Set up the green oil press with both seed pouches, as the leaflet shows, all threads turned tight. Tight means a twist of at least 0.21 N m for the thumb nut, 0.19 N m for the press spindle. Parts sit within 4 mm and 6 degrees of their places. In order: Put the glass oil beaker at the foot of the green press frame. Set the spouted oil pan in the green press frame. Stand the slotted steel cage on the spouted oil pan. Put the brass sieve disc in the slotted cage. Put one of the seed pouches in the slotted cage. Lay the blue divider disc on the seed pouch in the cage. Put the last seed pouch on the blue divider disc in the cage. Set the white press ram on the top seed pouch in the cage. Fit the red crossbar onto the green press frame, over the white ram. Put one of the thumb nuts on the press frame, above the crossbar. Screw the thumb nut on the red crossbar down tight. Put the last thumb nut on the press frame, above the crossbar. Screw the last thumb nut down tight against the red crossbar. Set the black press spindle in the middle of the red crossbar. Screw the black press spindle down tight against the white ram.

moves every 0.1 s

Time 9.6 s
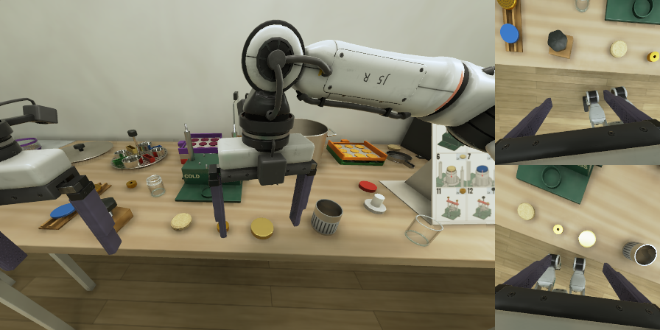C531 R506566303500600500598500519128e580512302 L427566288500600500598500519128e381498228 E490531

hold
R500498500 L500498500
R500494500e500494500 L500494500e500494500
R500488500e500487500 L500488500e500487500
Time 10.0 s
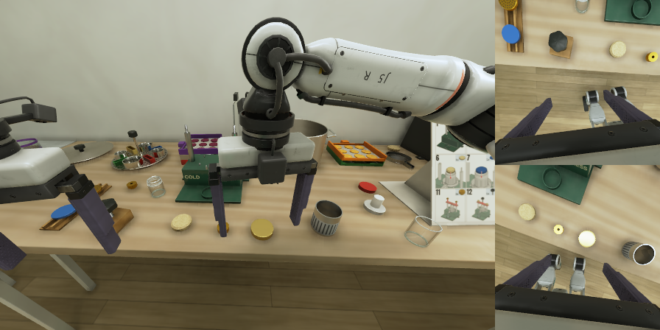C531 R506566303500600500598500519128e580512302 L427566288500600500598500519128e382499228 E490531

R500482500e500482500 L500482500e500482500
R500477500e500479500 L500477500e501479500
R500474500e499477499 L500474500e501478500
R500477500e500479500 L500477500e500479500
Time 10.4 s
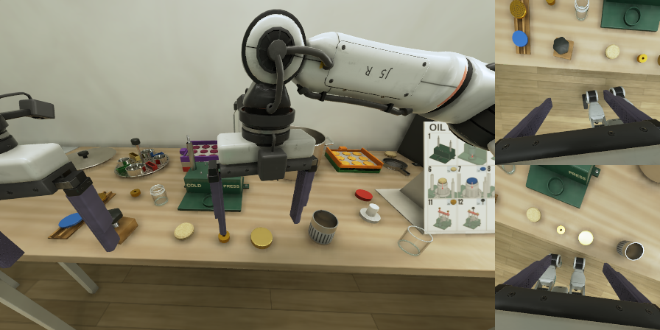C531 R506564303500600500598500519128e580512302 L427564288500600500598500519128e382499228 E490531

R500480500e500480500 L500480500e500479500
R500481500e500480500 L500481500e500480500
R500480500e500480500 L500480500e500480500
R500480500e500480500 L500480500e500480500
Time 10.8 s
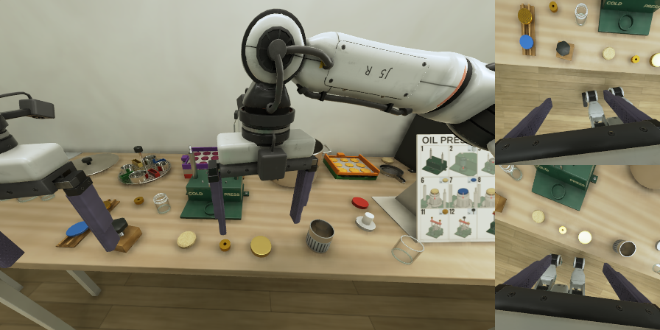C531 R506564303500600500598500519128e580512302 L427564288500600500598500519128e382499228 E490531

R500480500e500480500 L500480500e500480500
R500480500e500480500 L500480500e500480500
R500480500e500480500 L500481500e500480500
R500481500e500480500 L500482500e500480500
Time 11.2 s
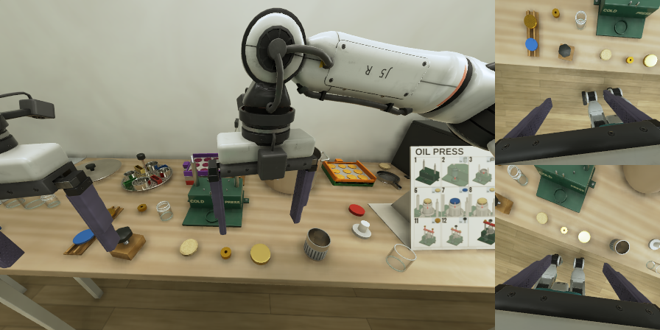C531 R506564303500600500598500519128e580512302 L427564288500600500598500519128e382499228 E490531

R500482500e500481500 L500481500e500480500
R500481500e500481500 L500480500e500480500
R500480500e500480500 L500480500e500480500
R500482500e501481500 L500482500e499481500
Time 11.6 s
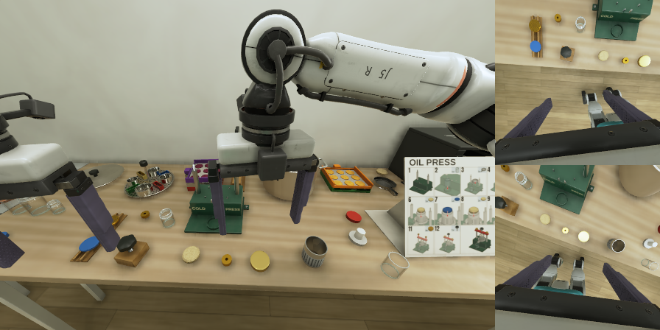C531 R506564303500600500598500519128e580511302 L427564288500600500598500519128e382498228 E490531

R500487500e501483501 L500487500e498483501
R500494500 L500494500e499490501
hold
hold
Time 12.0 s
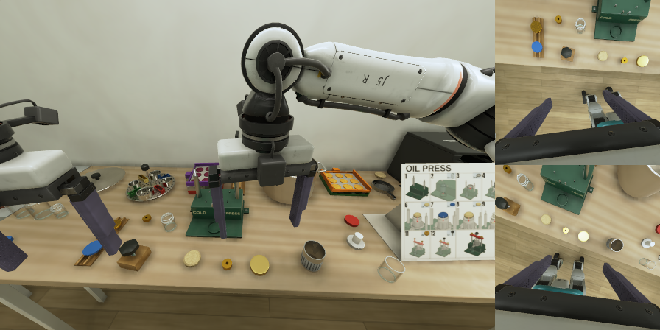C531 R506567303500600500598500519128e580512302 L427567288500600500598500519128e381498228 E490531

hold
hold
hold
E490504
E465514
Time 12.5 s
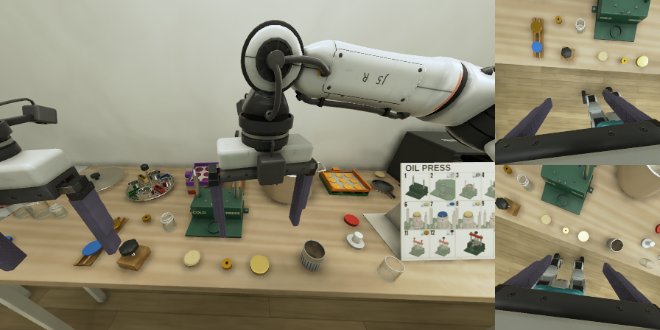C531 R505566303500600500598500520128e580512303 L426566287500600500598500520128e381498227 E489531

E433527
E408538
E400541
E415535
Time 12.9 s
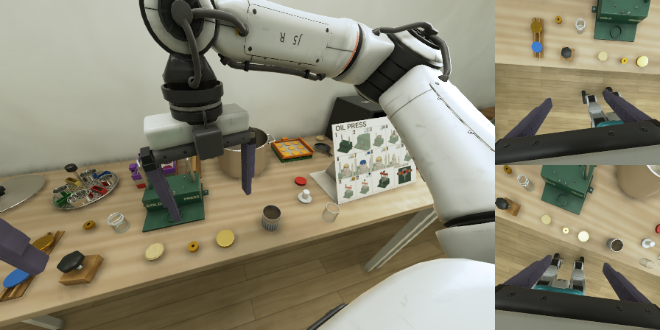C539 R480563301500600500586500551128e550508325 L411563260500600500586500551128e388495188 E470539

E445522
hold
hold
hold
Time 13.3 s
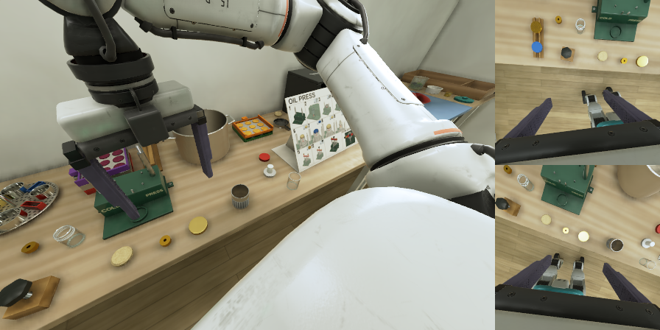C543 R467561296500600500575500567128e531507334 L406561243500600500575500567128e397493169 E459543

hold
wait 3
L499500499
L497499498500499500500
L495498496501498501500
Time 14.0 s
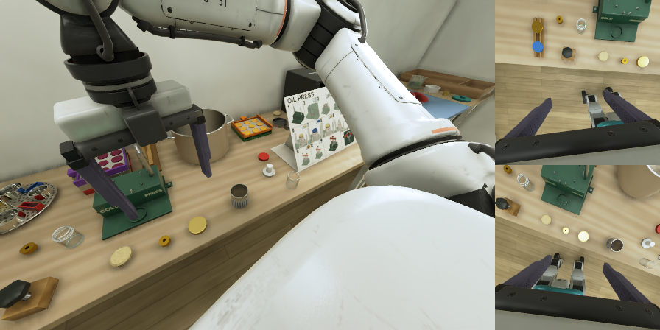C543 R466561296500600500574500567128e530507334 L405561242500600500574500568128e398493168 E459543

L493497494501496501500e503499491
L491496491501495501500e504499489
L488495489501494501500e504501486
L487495487501494501500e504502484
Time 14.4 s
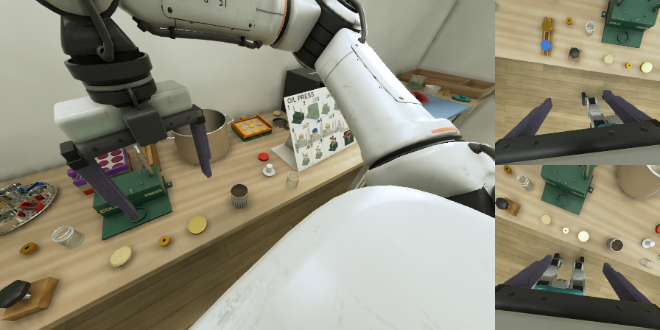C543 R466561296500600500574500567128e530507334 L401559238498600502568500573128e399494163 E459543

L486495486502493500500e505503482
L485495484502492500500e506504480
L484495482502491500500e506506478
L485496481503490500500e506509477
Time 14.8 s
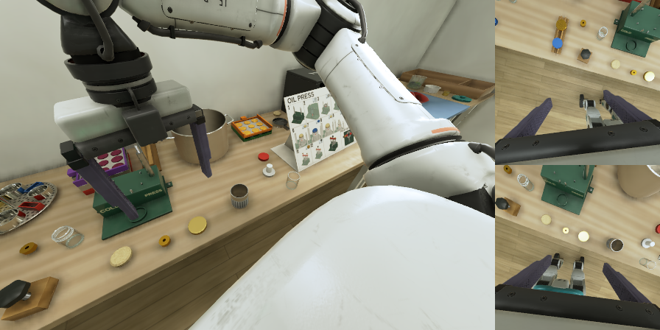C543 R466561296500600500574500567128e530507334 L394557231498600506558496581128e401496154 E459543

L486498480503490499500e506511476
L488499479503491498500e506513476
L489500480504491498500e506515477
L491503482504491497500e505518478
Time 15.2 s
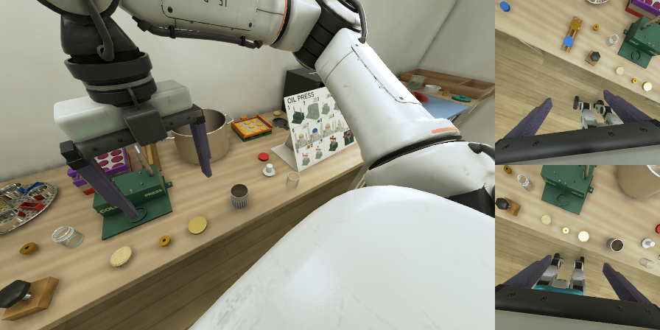C543 R466561296500600500574500567128e530507334 L389557222500599512545489588128e404503143 E459543

L493505483504492496500e503522480
L496507485504493495500e502524482
L498508489505495494500e501525485
L500510493505496494500e499527488
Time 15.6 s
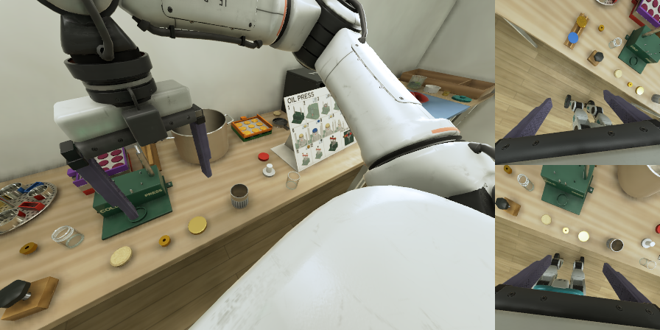C543 R466561296500600500574500567128e530507334 L387560216507598521535478591128e405514134 E459543

L503511497504497494500e497527492
L505512501504499494500e495528496
L507512504504500494500e494528499
L509511508504502494500e491527504
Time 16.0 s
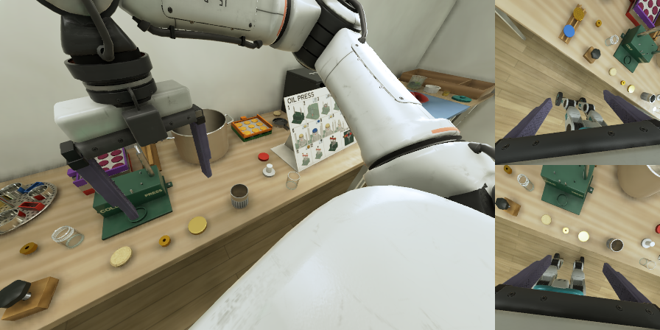C543 R466561296500600500574500567128e530507334 L390565217516595528532469590128e403527132 E459543

L511510512503504494500e489526509
L512509515502505495500e487525514
Re500501500 L513507516501506496500e486522517
L514505518501507498500e485518520
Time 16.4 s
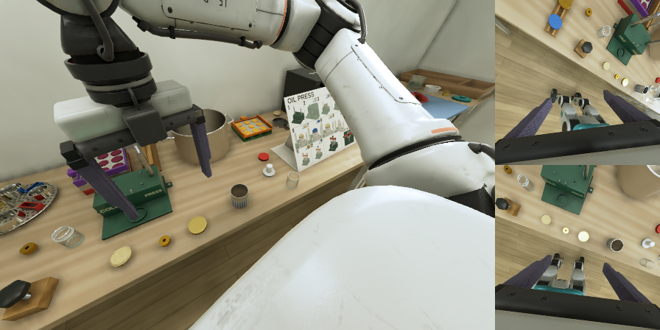C543 R466561296500600500574500567128e530507334 L395569224524593529536464586128e398537137 E459543

Re500500500 L515503520500509499500e484513524
L515502520500509500500e485508525
L514500518499509501500e486503524
L513500516498509502500e487499525
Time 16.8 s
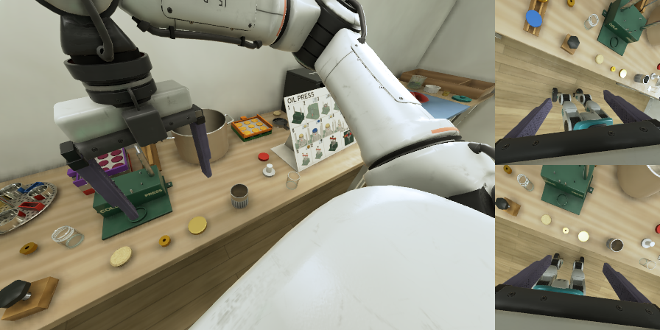C543 R466561296500600500574500567128e530507334 L402570232528593524548465580128e391541148 E459543

L512498515498509504500e488495526
L511497514497509505500e489493524
Re499500500 L509497512496508505500e491489524
Re500500500 L508497510496507506500e493487522
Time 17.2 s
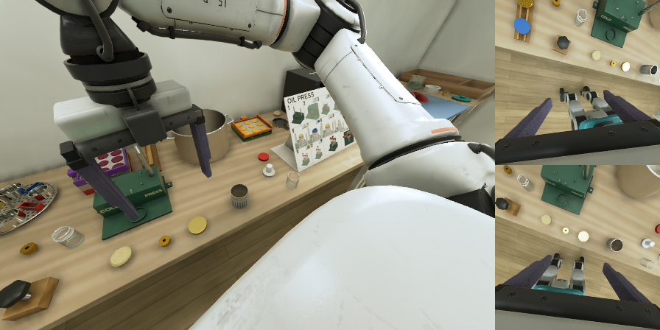C543 R466561296500600500574500567128e530507334 L406569238523596515561474575128e386538160 E459543

L506496508496507507500e494487520
L505496507496506507500e496484518
L504496506497505507500e498483516
L502496504497504507500e499485514
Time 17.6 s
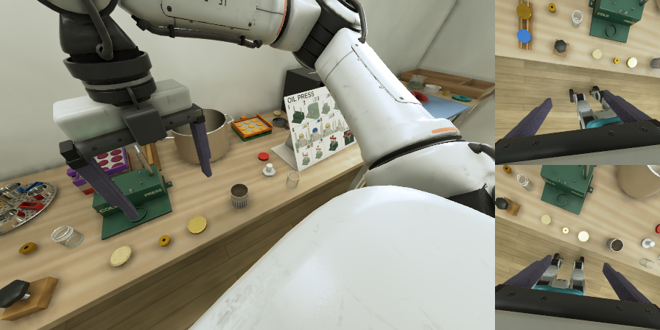C543 R466561296500600500574500567128e530507334 L408566241513599508569485570128e384531168 E459543

L501496503497504506500e499486512
L500496502497503506500e500486511
L500496502497502506500e500488510
L499497501497502505500e501488508
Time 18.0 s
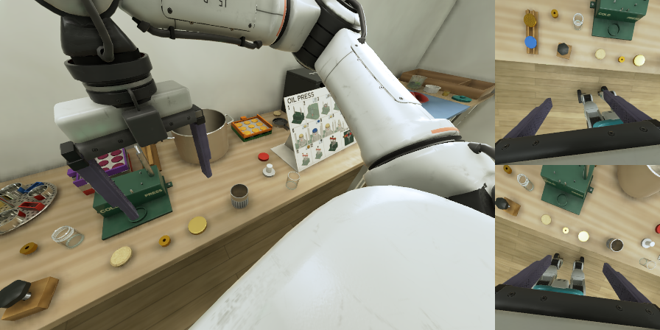C543 R466561296500600500574500567128e530507334 L408565242504600502573496568128e384525173 E459543

L499497501498502504500
L499498501499501503500
hold
L500499500500500501500
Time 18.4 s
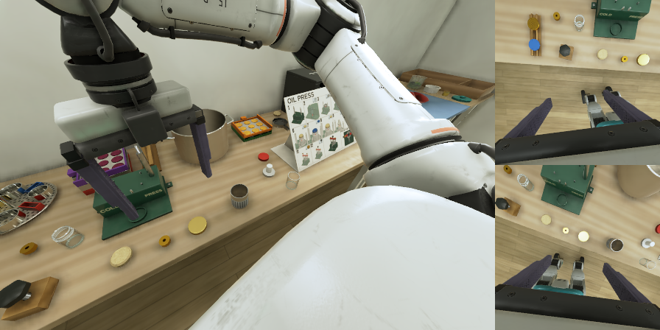C543 R466561296500600500574500567128e530507334 L408565242500600500574500567128e384523175 E459543

hold
hold
hold
B499500498
B495500488
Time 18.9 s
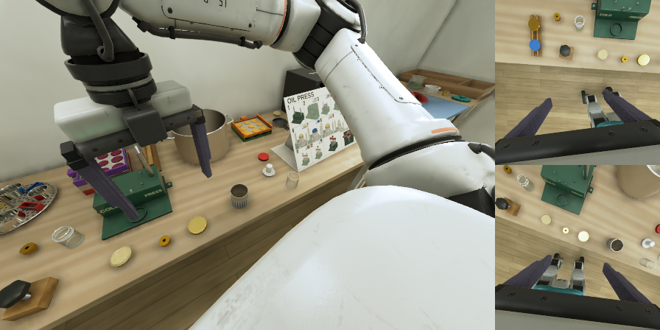C543 R466561296500600500574500567128e530507334 L408564242500600500574500567128e384522175 E459543

B488500472
R502499500 B481501456
R503499500 L502499500 B476501445
B473501437
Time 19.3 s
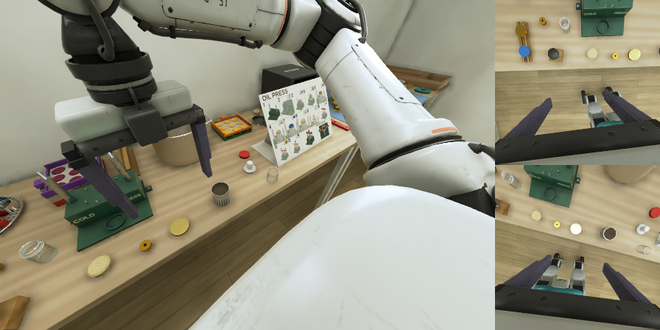C543 R467561296500600500574500567128e530507334 L408564242500600500574500567128e384522176 E459543

L500500501 B472502433
B472502433
B474502438
B478501448
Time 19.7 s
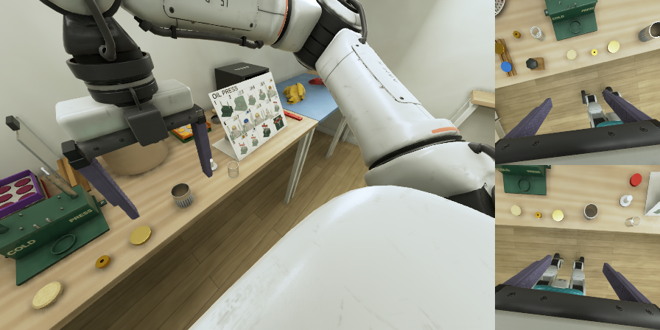C543 R467561296500600500574500567128e534507332 L408564243500600500574500567128e384522178 E459543

B484501460
L499501499 B490500475
hold
R498501500
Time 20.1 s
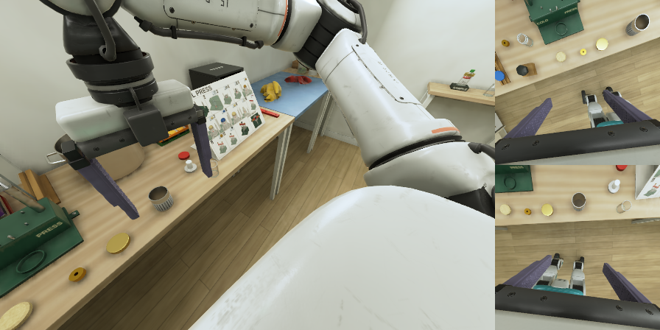C543 R467561296500600500574500567128e530507334 L408564242500600500574500567128e384522176 E459543

L499500500
hold
hold
hold
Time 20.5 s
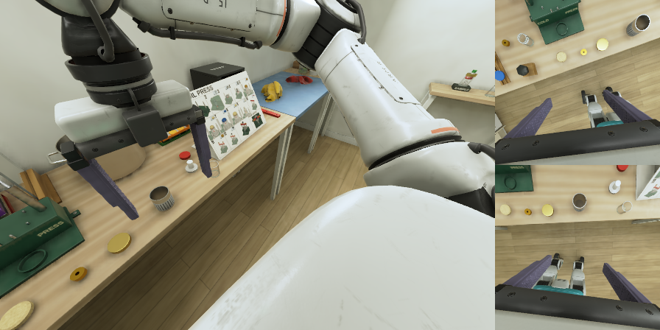C543 R466562296500600500574500567128e530507334 L408564242500600500574500567128e384522176 E459543

hold
hold
E510500
E535498
E568497
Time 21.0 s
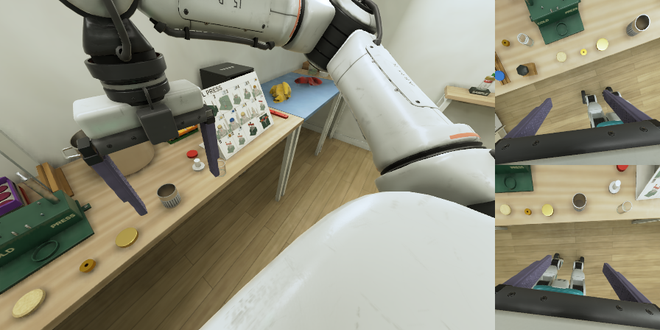C543 R472562299500600500580500561128e539507331 L409564250500600500579500561128e380523185 E463543

E598496
E616495
E615495
E596496
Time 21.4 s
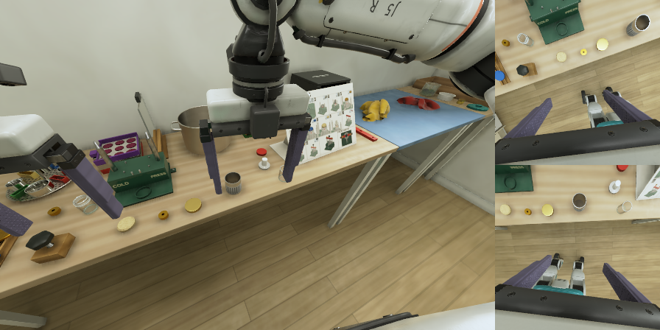C542 R508562304500600500599500517128e582507302 L429565289500600500599500517128e373523246 E491542

E563498
hold
hold
hold
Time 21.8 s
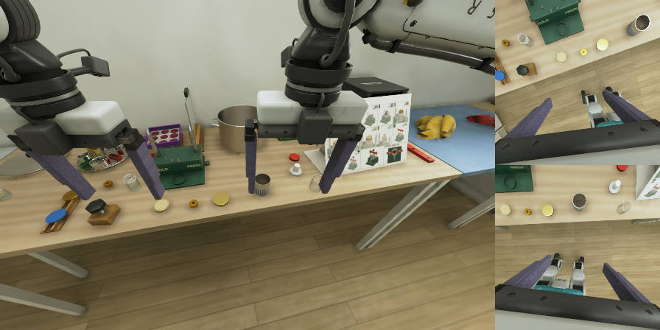C541 R520562302500600500600500501128e592508288 L440565300500600500600500501128e378523266 E500541

hold
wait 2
R507506508500503500460
R514512517500506500460
R520517524500508500460
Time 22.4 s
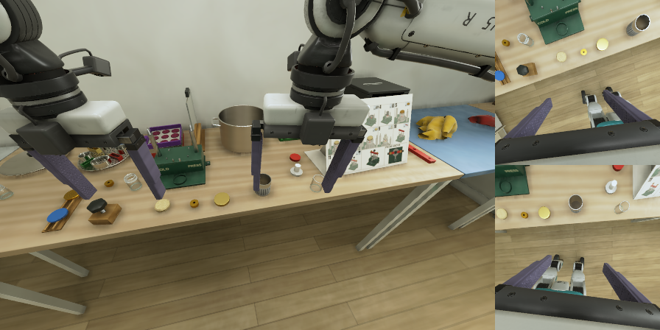C541 R523565306500600500600500496128e595510288 L440565300500600500600500501128e378523266 E500541

R524521529500509500500
R527523532500511500460
R530525535500512500476
R531525536501512500500
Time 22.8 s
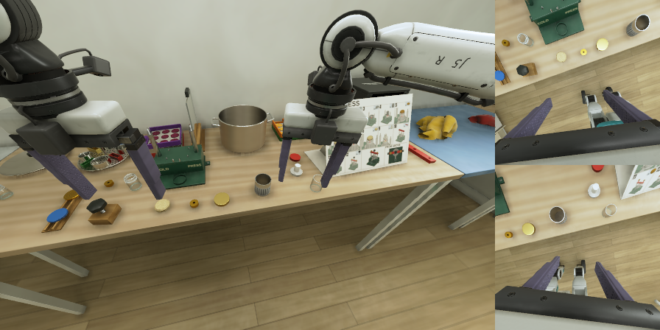C541 R534575320500600499598500480083e601517287 L440565300500600500600500501128e378523266 E500541

R530525536501512499500e508511498
R529525536501512499500e506511499
R530525536501512500500e504513501
R530526535500512500500e501511502
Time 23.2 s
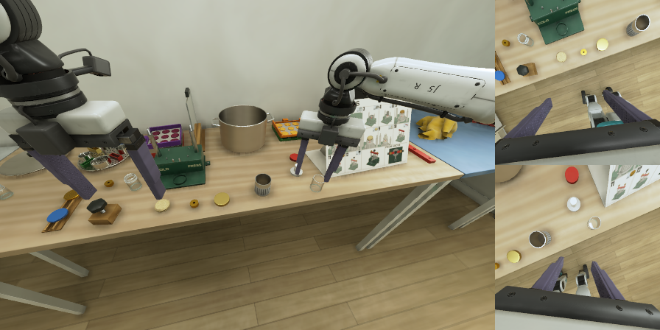C541 R548586336500600499593500462068e604523287 L440565300500600501600500501128e378523266 E500541

R529525534501512500500e498511504
R526522532501511500500
R524520529501510500500
R520517525501508499500
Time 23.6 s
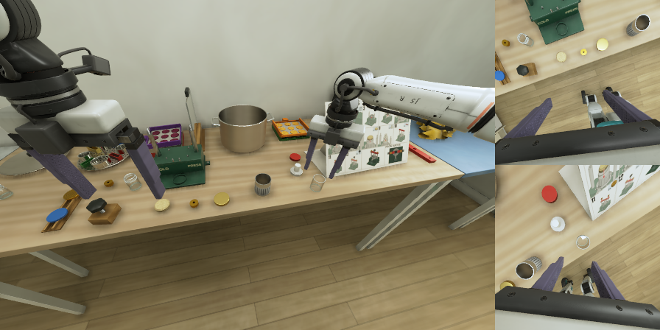C541 R558595349499600499586500449068e603528289 L440565300500600500600500501128e378523266 E500541

R516514521501506499500
R512511516501505500500
R510508511501504500500
R505504506
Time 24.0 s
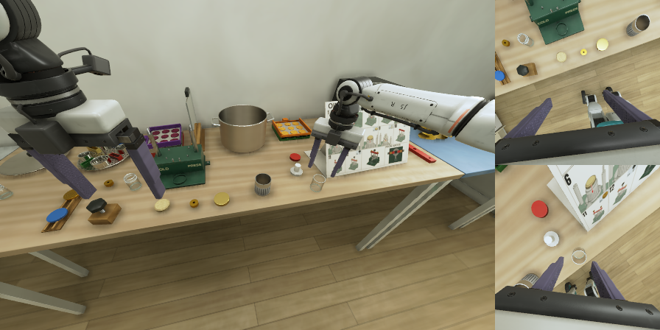C541 R565601357500600500581500441068e600531291 L440565300500600500600500501128e378523266 E500541

hold
hold
hold
hold
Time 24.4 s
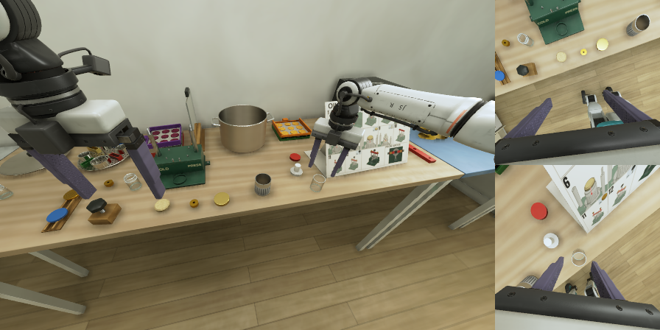C541 R566601358500600500580500440068e600531291 L440565300500600500600500501128e378523266 E500541

R501507499
R501513497
R501516497
R501516498
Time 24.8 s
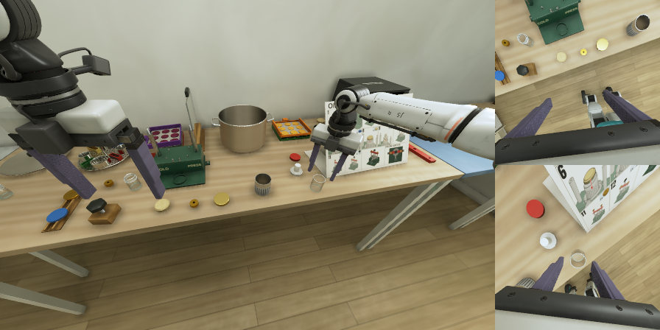C541 R566607357500600500580500440068e601533290 L440565300500600500600500501128e378523266 E500541

R500516499
R500516500
R500515500
R500514500
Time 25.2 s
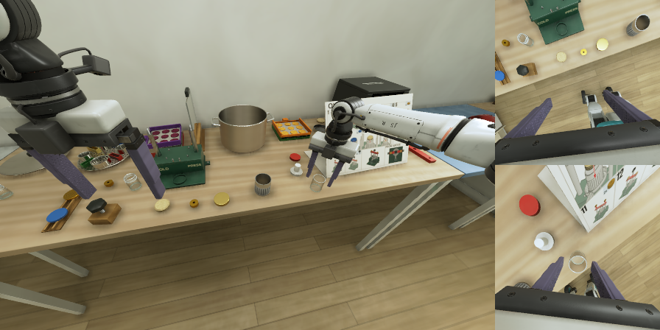C541 R566614357500600500580500440068e601536291 L440565300500600500600500501128e378523266 E500541

R500512500
R500510500
hold
R500501500
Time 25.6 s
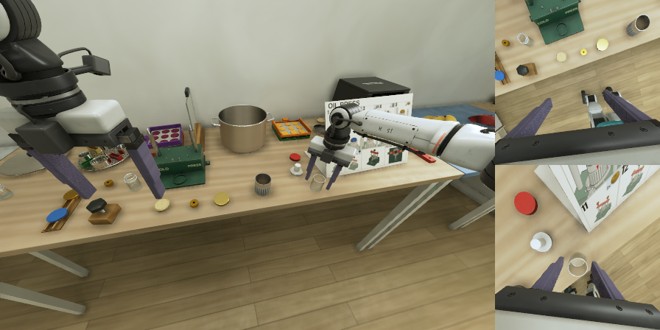C541 R566617357500600500580500440068e600538291 L440565300500600500600500501128e378523266 E500541

R500500500500500500472
hold
hold
hold
hold
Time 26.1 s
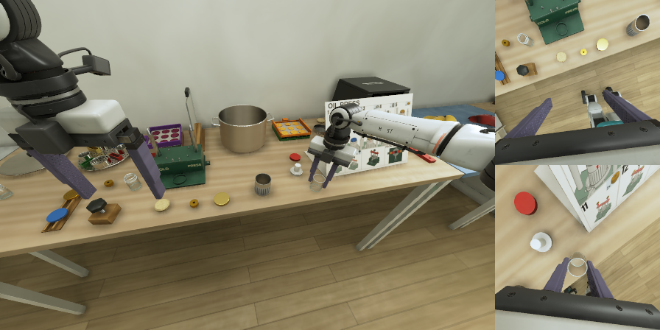C541 R566617357500600500580500440043e600538291 L440565300500600500600500501128e378523266 E500541

hold
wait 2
R500488500
R500476500
R500469500
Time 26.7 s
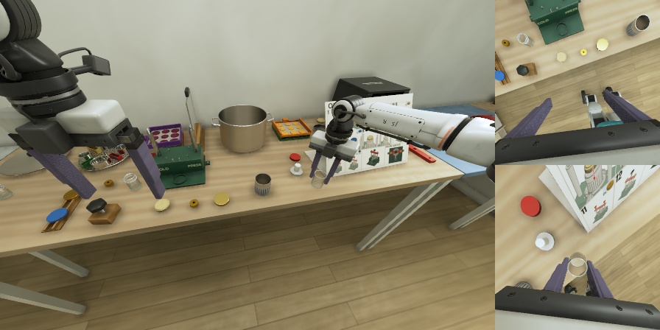C541 R566612357500600500580500440043e601536290 L440565300500600500600500501128e378523266 E500541

R499467499499498500500
R497470498500494500500
R494476497500489500500
R491477496500485500500
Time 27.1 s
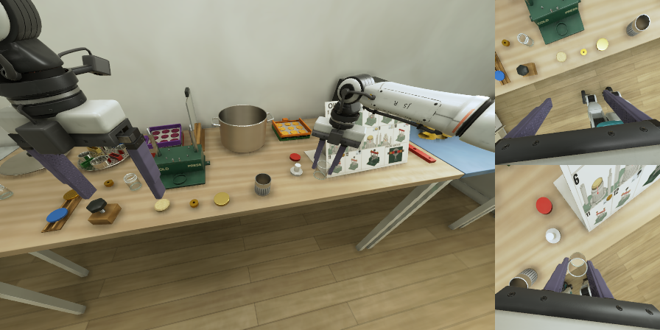C541 R565598356500600500587500450043e601530290 L440565300500600500600500501128e378523266 E500541

R488475495500484500500
R488478495500485500500
R491484495499488500500
R495492497499494500500
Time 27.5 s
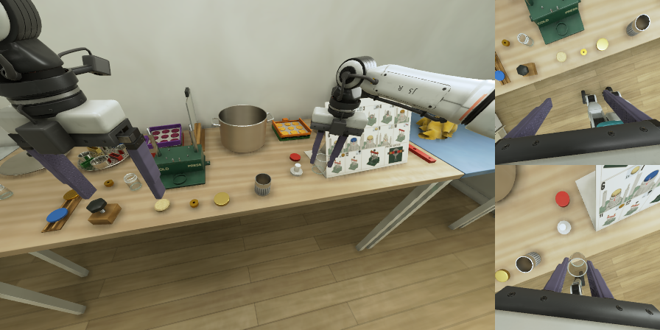C541 R560590354500600500595500469043e600526290 L440565300500600500600500501128e378523266 E500541

R498497500
R500500500500500500500
R500500500
B500500499
B500500492
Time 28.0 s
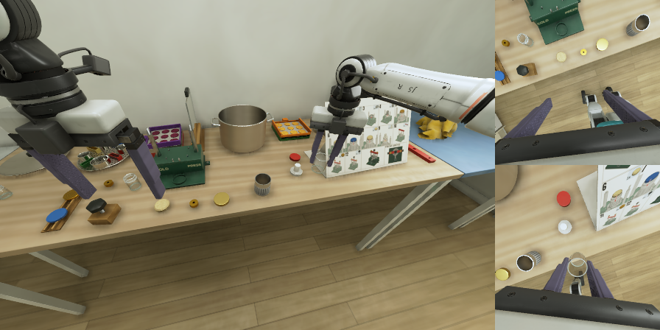C541 R560589354500600500595500469043e599526290 L440565300500600500600500501128e378523266 E500541

B500500479
L501500500 B500500463
R502500500 B500500450
R502500499 B500500440
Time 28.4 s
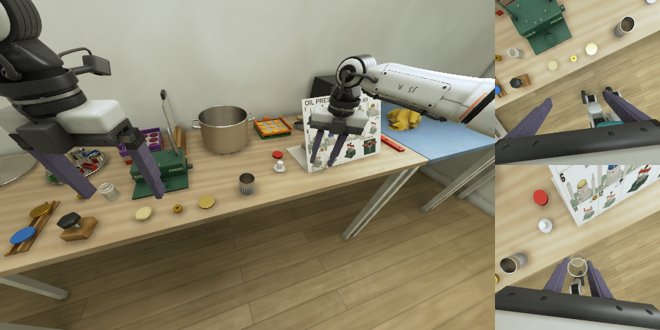C541 R560589354500600500595500469043e598526292 L440565300500600500600500501128e377523263 E500541

R501500499 L501500501 B500500433
B500500430
R501500500 B500500432
B500500437
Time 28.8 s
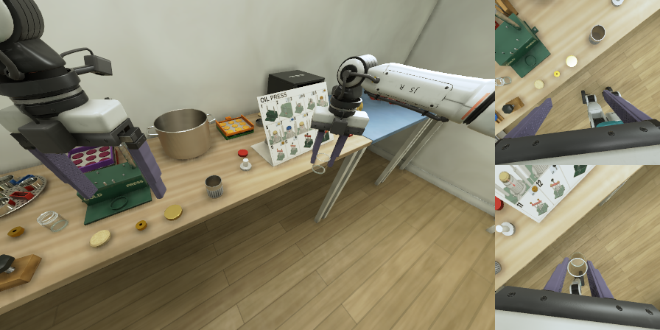C541 R560589353500600500595500469043e598526292 L440565300500600500600500501128e377523263 E500541

B500500445
R499500500 B500500455
L499500499 B500500469
R498500500500500499500 B500500484
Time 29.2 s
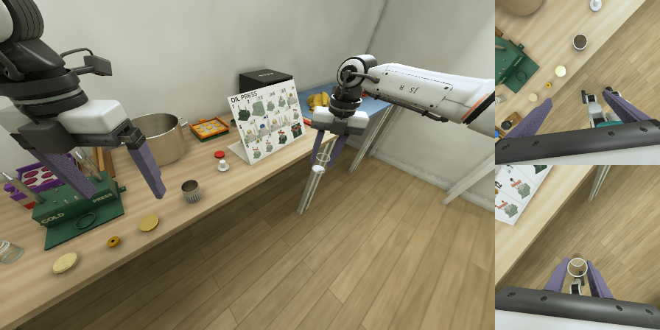C541 R560590354500600500595500469043e599526290 L440565300500600500600500501128e378523265 E500541

R497499501 B503500494
R498499501 B510500492
L499500501 B520500483
B530499472
